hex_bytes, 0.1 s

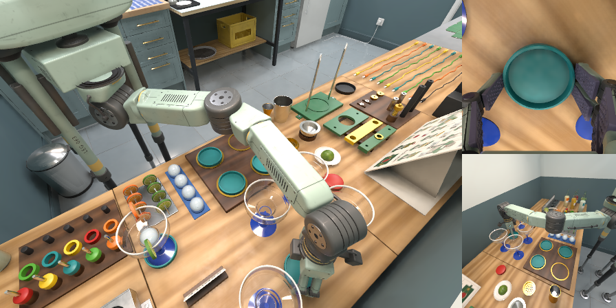R 150 587 144, 0 100 0, -18 0 -98, 87. Base. Camera 605, -3 74 67, 100 5 0

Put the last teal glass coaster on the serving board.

8008007CD80080080050C800800800
